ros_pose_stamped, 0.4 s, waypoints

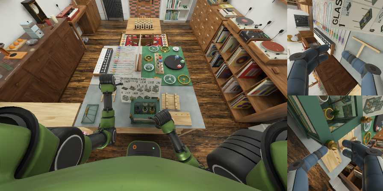R 354 -115 232, 60 -14 -79, 76 -19 62, 30, tips 0 -24 145, 12 23 146, -12 23 146. L 607 290 326, 76 20 -61, -61 -10 -79, 27, tips 0 23 145, 12 -21 146, -12 -22 147. Base. Camera 100 3 986, 51 3 -86, 5 -100 0
right_pose: {position: {x: 0.3544, y: -0.1155, z: 0.2320}, orientation: {x: 0.744, y: 0.584, z: 0.203, w: 0.255}}
right_gripper: {position: 0.0302}
right_thumb: {thumb_x: 0.0000, thumb_y: -0.0245, thumb_z: 0.1452}
right_index: {index_x: 0.0115, index_y: 0.0229, index_z: 0.1460}
right_middle: {middle_x: -0.0115, middle_y: 0.0229, middle_z: 0.1463}
left_pose: {position: {x: 0.6067, y: 0.2896, z: 0.3259}, orientation: {x: -0.696, y: 0.567, z: -0.258, w: 0.356}}
left_gripper: {position: 0.0271}
left_thumb: {thumb_x: 0.0000, thumb_y: 0.0226, thumb_z: 0.1454}
left_index: {index_x: 0.0115, index_y: -0.0212, index_z: 0.1463}
left_middle: {middle_x: -0.0115, middle_y: -0.0220, middle_z: 0.1468}
base: {forward: 0.0000, left: 0.0000, turn_left: 0.000}

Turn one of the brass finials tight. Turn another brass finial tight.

right_pose: {position: {x: 0.3553, y: -0.1221, z: 0.2322}, orientation: {x: 0.403, y: 0.855, z: 0.296, w: 0.141}}
right_thumb: {thumb_x: 0.0000, thumb_y: -0.0247, thumb_z: 0.1454}
right_index: {index_x: 0.0115, index_y: 0.0227, index_z: 0.1460}
right_middle: {middle_x: -0.0115, middle_y: 0.0224, middle_z: 0.1463}
left_pose: {position: {x: 0.6041, y: 0.2939, z: 0.3081}, orientation: {x: -0.890, y: 0.226, z: -0.151, w: 0.366}}
left_gripper: {position: 0.0270}
left_thumb: {thumb_x: 0.0000, thumb_y: 0.0225, thumb_z: 0.1458}
left_index: {index_x: 0.0115, index_y: -0.0213, index_z: 0.1462}
left_middle: {middle_x: -0.0115, middle_y: -0.0219, middle_z: 0.1468}
